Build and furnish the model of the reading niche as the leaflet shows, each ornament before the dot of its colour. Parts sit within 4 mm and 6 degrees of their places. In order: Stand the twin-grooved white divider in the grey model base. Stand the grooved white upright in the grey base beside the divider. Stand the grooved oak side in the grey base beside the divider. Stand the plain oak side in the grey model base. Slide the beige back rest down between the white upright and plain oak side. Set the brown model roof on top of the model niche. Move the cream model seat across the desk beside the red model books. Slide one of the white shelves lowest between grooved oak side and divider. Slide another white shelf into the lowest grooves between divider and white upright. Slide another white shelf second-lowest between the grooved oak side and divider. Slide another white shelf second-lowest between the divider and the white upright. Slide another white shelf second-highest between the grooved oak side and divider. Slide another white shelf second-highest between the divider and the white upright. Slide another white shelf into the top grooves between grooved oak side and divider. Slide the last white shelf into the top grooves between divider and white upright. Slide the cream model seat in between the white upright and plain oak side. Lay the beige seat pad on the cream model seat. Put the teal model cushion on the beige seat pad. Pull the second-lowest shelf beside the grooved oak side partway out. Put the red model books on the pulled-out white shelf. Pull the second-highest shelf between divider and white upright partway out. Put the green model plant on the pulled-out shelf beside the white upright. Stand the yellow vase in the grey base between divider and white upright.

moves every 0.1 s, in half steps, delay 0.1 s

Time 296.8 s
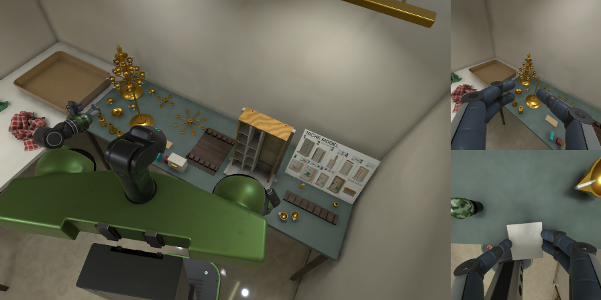C556 R552865394500600500594500466046t500469645i512532647m488533647e517781325 L366726448489534593599500512033t500526645i512475647m488475646e386777357

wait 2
Rt500501500i500499500
Rt500499500i500501500m500501500
Rt500497500i500502500m500503500
Rt500496500i500504500m500504500
Rt500495500i500505500m500505500
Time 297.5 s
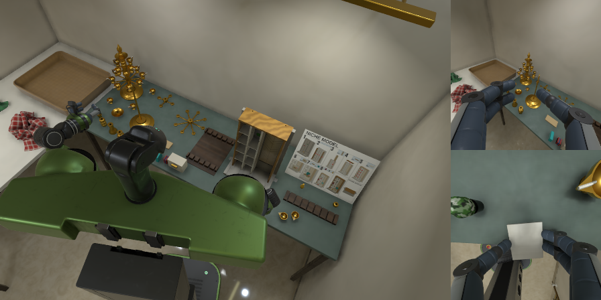C556 R552865395500600500594500466050t500467645i512533646m488534646e517781325 L366726448489534593599500512033t500526645i512475647m488475646e386777357

R499500497t500491500i500510500m500510500
Ri500511500m500511500
Ri500510500m500510500
Ri500507500m500507500
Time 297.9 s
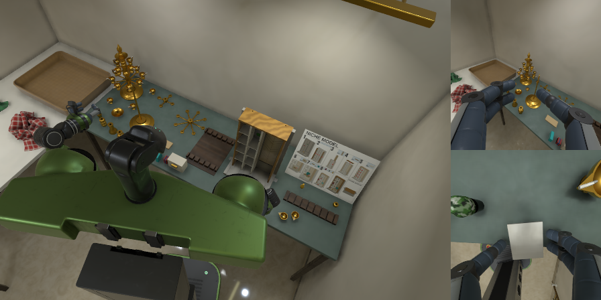C556 R552865394500600500594500466066t500459645i512542646m488542646e517781325 L366726448489534593599500512033t500526645i512475647m488475646e386777357

R501498498t500499501
R499486497i500502500
R499470497i500499500m500499500
R498458496i500496500m500495500
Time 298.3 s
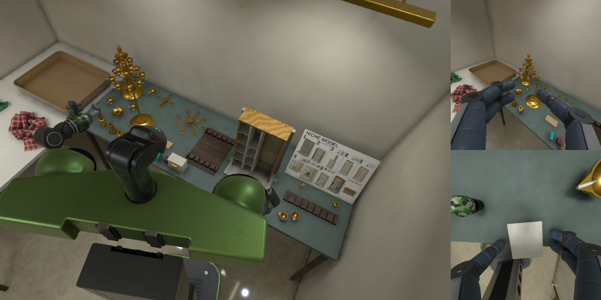C556 R552863394500600500594500466072t500458646i512546646m488547646e517781324 L366726448489534593599500512033t500526645i512475647m488475646e386777357

R498454496
R498462496i500496500m500496500
R498476496
R499488497
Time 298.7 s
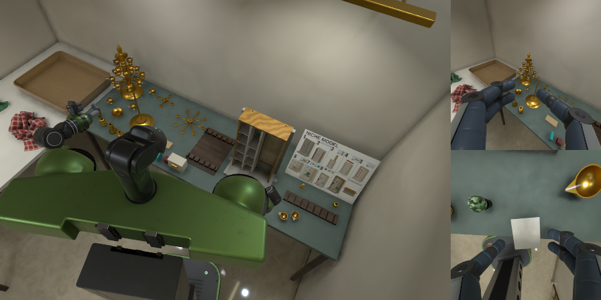C556 R551857394500600501594500466068t500458646i512543646m488543646e515781323 L366726448489534593599500512033t500526645i512475647m488475646e386777357

R501494498m500499500
R501496498
hold
hold
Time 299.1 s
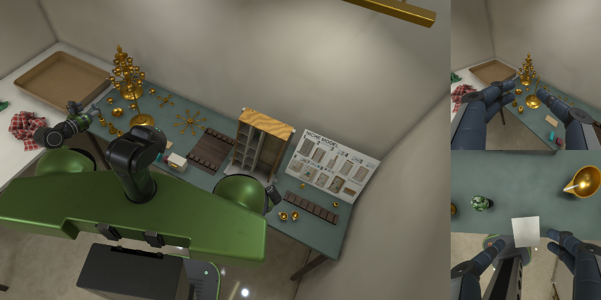C556 R551856394500600500594500466067t500458646i512542646m488542646e515781322 L366726448489534593599500512033t500526645i512475647m488475646e386777357

hold
R492502495501494491500t500504500i500496500m500496500
R484506492504488479500t500512500i500488500m500488500
R471512486508480465500i500488500m500488500
R464514482511476453500t500512500i500488500m500488500
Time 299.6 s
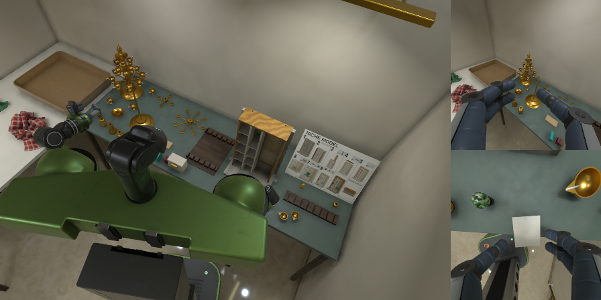C556 R549857393509600502595492471050t500466646i512533647m488534647e512781318 L366726448489534593599500512033t500526645i512475647m488475646e386777357

R459518479513470445500t500513500i500488500m500488500
R459518475514468440500t500513500i500488500m500488500
R465520473517466440500t500508500i500488500m500488500
R470520472518466438500t500506499i500495500m500495500
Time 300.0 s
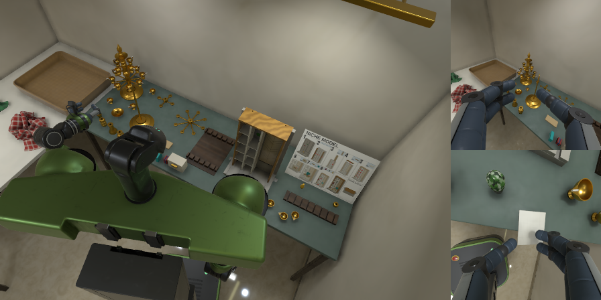C556 R543860390539591513592462486024t500480646i512520647m488521647e506780303 L366726448489534593599500512033t500526645i512475647m488475646e386777357

R478522475518466438500i500495500m500495500
R483522475518464438500t500505498i500498499m500499499
R489520479518464441500t500502500i500498500m500497500
R493518481518462441500t500502499i500498499m500498499
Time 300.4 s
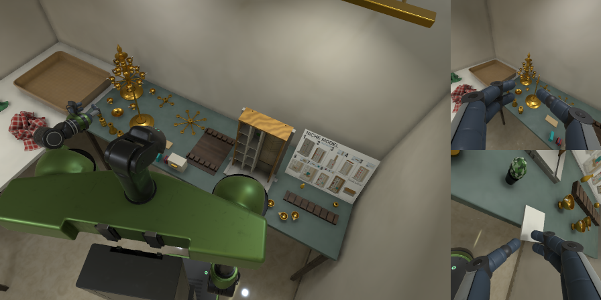C556 R541863387562573529577436497016t500484645i512516646m488517646e508777293 L366726448489534593599500512033t500526645i512475647m488475646e386777357

R496518483518462441500t500501500m500499500
R496518483518462441500t500500501i500499500
R499518483520462442500t500501500i500499500m500499500
R499518483519462443500
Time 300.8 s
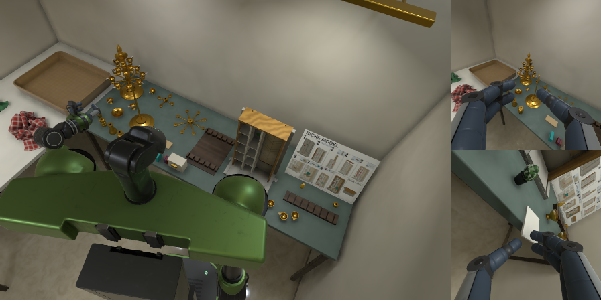C556 R541866384574546550551414503014t500484645i512515646m488516646e516776287 L366726448489534593599500512033t500526645i512475647m488475646e386777357

R500518481519460443500t500499500i500500501m500500501
R498516480519460443500
R498514480521462444500
R502512482520464449500
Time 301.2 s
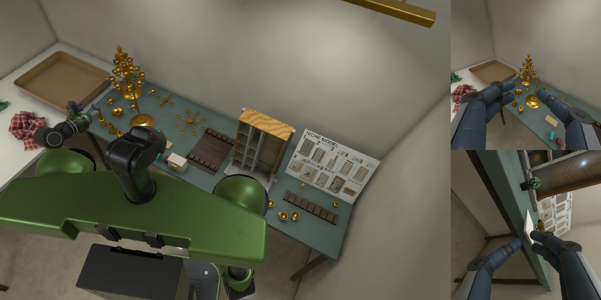C556 R541869381569512571516401500014t500484645i512515647m488516647e524777292 L366726448489534593599500512033t500526645i512475647m488475646e386777357

R503508492518470457500
R507506497513476468500
R507502504508486479500
R507500504505492489500
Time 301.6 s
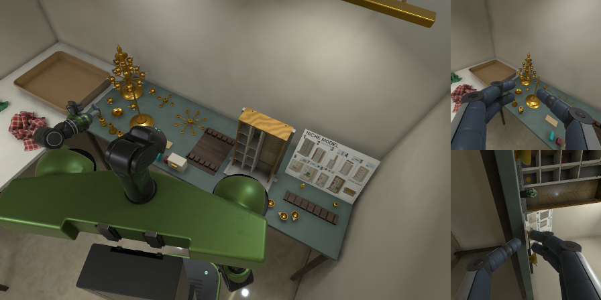C556 R541869381559492581496400493015t500484645i512515647m488516647e521779299 L366726448489534593599500512033t500526645i512475647m488475646e386777357

R504500505
hold
hold
R503500499
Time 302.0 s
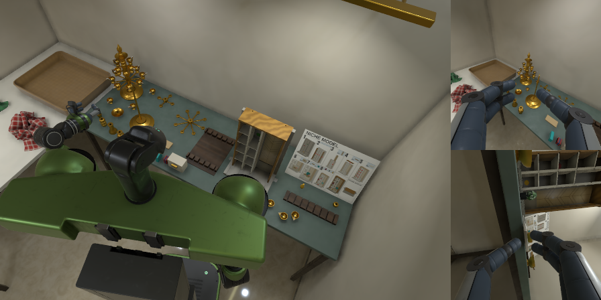C556 R542869382557490581494401492015t500484645i512515647m488516647e519779300 L366726448489534593599500512033t500526645i512475647m488475646e386777357

hold
hold
hold
hold
R509496513
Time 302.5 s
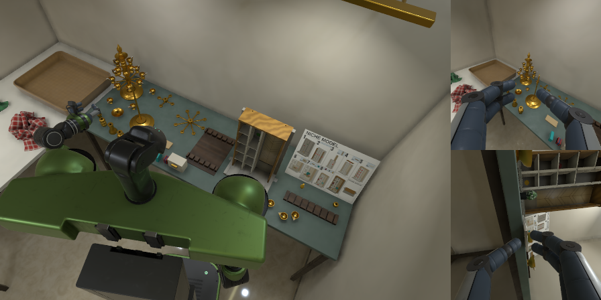C556 R542869382557490581494401492015t500484645i512515647m488516647e519779300 L366726448489534593599500512033t500526645i512475647m488475646e386777357

R519494526
R524492534
R521494530
R515496521
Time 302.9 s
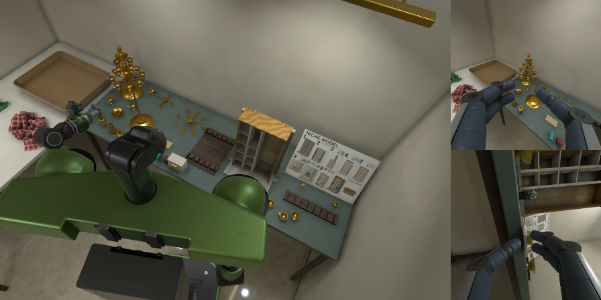C556 R545869386557490581494401491015t500484645i512515647m488516647e515779301 L366726448489534593599500512033t500526645i512475647m488475646e386777357

R510498514
R507498507
hold
hold
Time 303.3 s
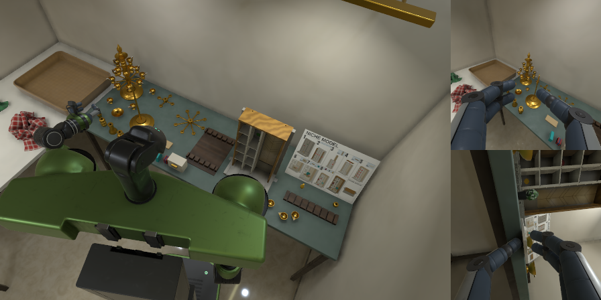C556 R546868388557490582494401492014t500484645i512515647m488516647e513780302 L366726448489534593599500512033t500526645i512475647m488475646e386777357

hold
Rt500499501
hold
R502500501500500500500
hold
Rt500504501i500494500m500494500
Rt500504500
R502498501t500505500i500494500m500494500
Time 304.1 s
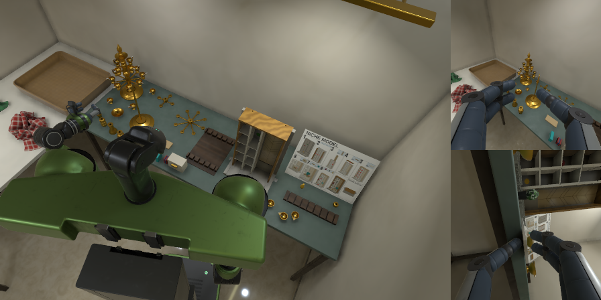C556 R546869388557490582494400492011t500485646i512513647m488514647e513780302 L366726448489534593599500512033t500526645i512475647m488475646e386777357

Rt500506499i500494499m500494499
Rt500505500i500494500m500494500
Rt500501499i500498499m500498499
Rt500508496i500493497m500493497
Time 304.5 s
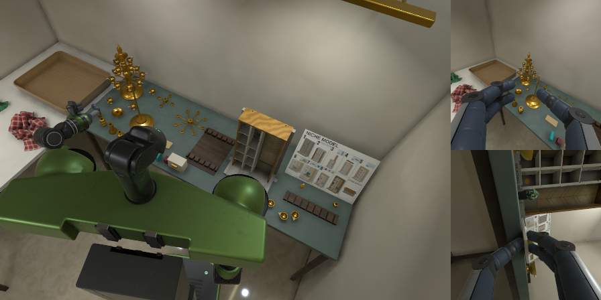C556 R546868388557490582494400492002t500489646i512509647m488509647e513780302 L366726448489534593599500512033t500526645i512475647m488475646e386777357

Rt500517491i500486493m500487493
Rt500522487i500482490m500483491
Rt500521488i500483491
R500490496i500483491
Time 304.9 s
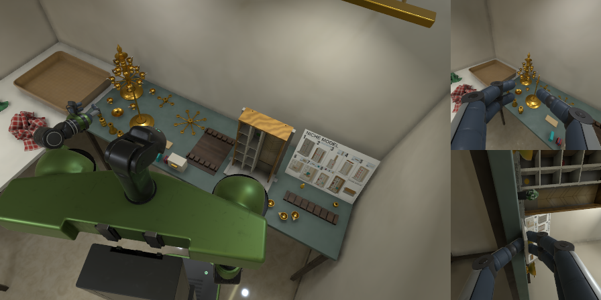C556 R546868389557490582494400492000t500491644i512507646m488507646e513780302 L366726448489534593599500512033t500526645i512475647m488475646e386777357

R499474494t500520490
R497450498m500483492
R492424505
R488404519500502500500
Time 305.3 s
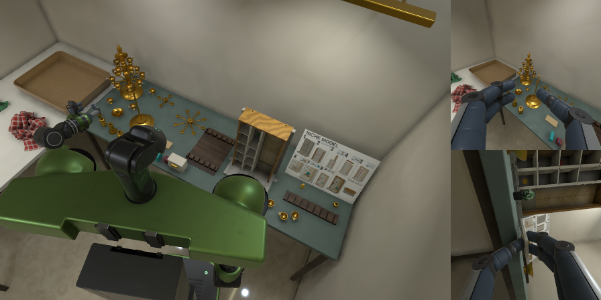C556 R546865388557490581494400492000t500491644i512507646m488507646e513779298 L366726448489534593599500512033t500526645i512475647m488475646e386777357

R481390538500506500500
R478386557500508500500
R476388568498508499500
R479388574500506500500
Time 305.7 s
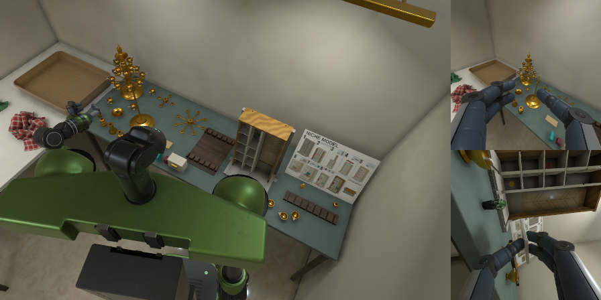C556 R543846395560490580494400492000t500491644i512507646m488507646e519775287 L366726448489534593599500512033t500526645i512475647m488475646e386777357

R483388577501506498500
R487388577501506498500
R489388578501508498500
R491388579
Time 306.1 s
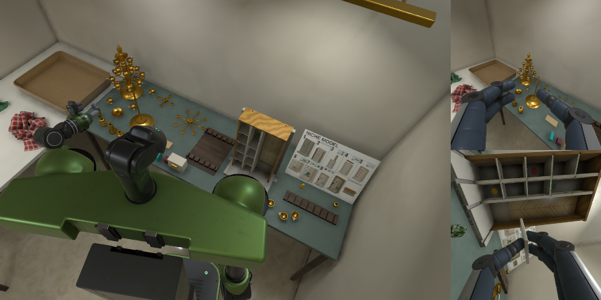C556 R541828408563490577493401493000t500491644i512507646m488507646e520776289 L366726448489534593599500512033t500526645i512475647m488475646e386777357

R491388579503506499500
R489386578503506499500
R488386575500506500500
R487384574500506500500
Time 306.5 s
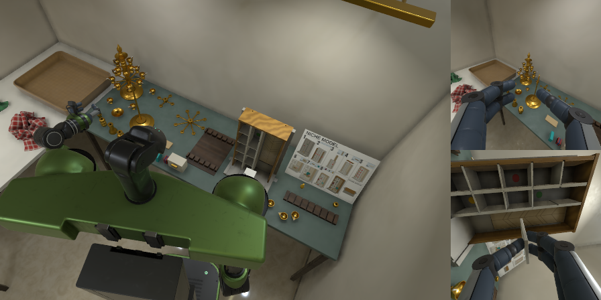C556 R539809421565489575492401492000t500491644i512507646m488507646e518778297 L366726448489534593599500512033t500526645i512475647m488475646e386777357

R487382570500506500500
R486386567502506501500
R491398563
R497422557
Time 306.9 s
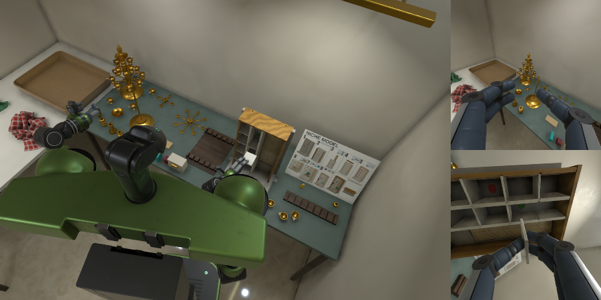C556 R537793432568490573492401493000t500491644i512507646m488507646e517780305 L366726448489534593599500512033t500526645i512475647m488475646e386777357

R507450549500502500500
R513474536
R512488522
R510496511
